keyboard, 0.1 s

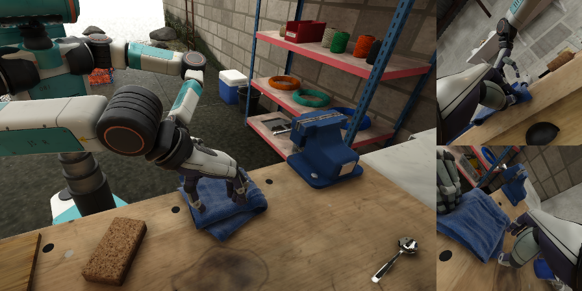R 5 335 295, 15 98 -16, 89 -6 46, 50, tips 15 15 122, 21 80 123, 4 80 123, -13 81 120, -28 82 106. L -63 392 418, 32 51 -80, -20 86 47, 0, tips 16 -40 123, 22 -53 121, 5 -50 123, -13 -47 119, -28 -50 106. Camera 566, 1 58 82, 100 -2 0

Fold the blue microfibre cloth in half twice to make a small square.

R> d1 L> d1
